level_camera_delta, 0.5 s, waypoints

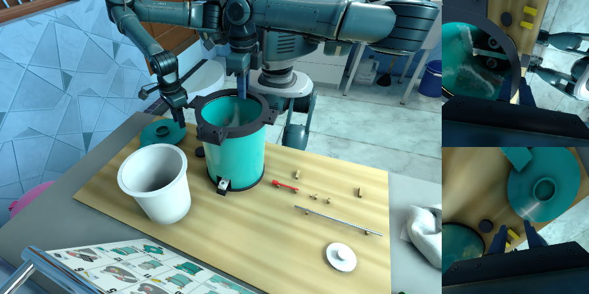R -188 482 636, 0 100 0, -56 0 83, 36. L 34 343 565, 0 100 0, 43 0 90, 16. Base. Camera 583, -6 70 72, 100 9 0

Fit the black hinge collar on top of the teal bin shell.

R500500500 L500513500500500500484 B500500500
